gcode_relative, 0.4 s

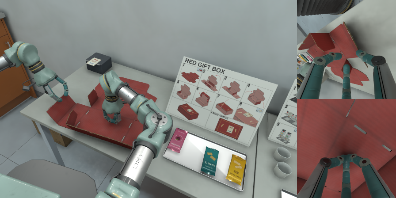R 556 -36 16, 1 0 -100, -100 1 -1, 0, tips 0 -7 145, 5 1 146, -5 2 146. L 545 227 100, -1 -49 -87, 4 87 -49, 39, tips 0 37 150, 20 -11 147, -20 -11 147. Base. Camera -19 -334 746, 72 17 -67, 28 -96 6

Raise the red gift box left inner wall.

T1 G91 G1 X0.1 Y0.2 Z0.0 A0.0 B0.0 C0.0 S48.4
T2 G91 G1 X1.6 Y32.2 Z-2.0 A-4.7 B0.1 C0.0 S33.0
T2 M100 (thumb) 0.0 -19.4 -3.7
